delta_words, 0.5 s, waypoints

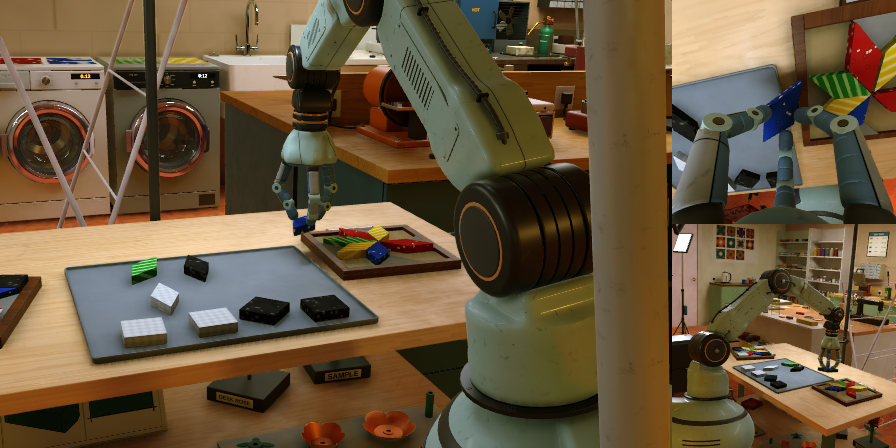R -35 380 1328, 0 100 -1, 95 0 -31, 29, tips 0 -25 146, 17 12 146, -17 13 146. Base. Camera 1314, 1 29 96, 100 -4 0

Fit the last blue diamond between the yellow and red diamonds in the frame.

R right 147 down 15 away 67 cw 24 close 15t500505498i497496498m504496498 B500500500
